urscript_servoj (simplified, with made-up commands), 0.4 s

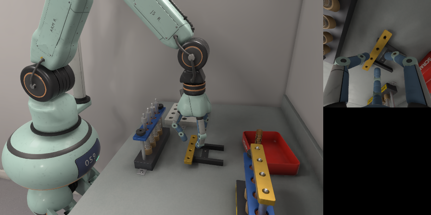R joints 0 21 109 0 42 0, 442 -1 60, -1 0 -100, 100 -1 -1, 41, tips 0 -28 146, 25 14 146, -25 15 146. Torso joints 255. Base. Camera 511 -525 406, -27 87 -41, 96 26 -7
servoj([0.0039, 0.3619, 1.9047, 0.0072, 0.7277, 0.0024])
rq_move(181)
set_thumb([0.000, -0.028, 0.146])
set_index([0.025, 0.014, 0.146])
set_middle([-0.025, 0.015, 0.146])
set_torso([0.255])
set_base([0.000, 0.000, 0.0000])

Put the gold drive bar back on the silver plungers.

servoj([0.0015, 0.3787, 1.9130, 0.0000, 0.6973, 0.0073])
rq_move(180)
set_thumb([0.000, -0.029, 0.146])
set_middle([-0.026, 0.016, 0.146])
set_base([0.000, 0.000, 0.0001])
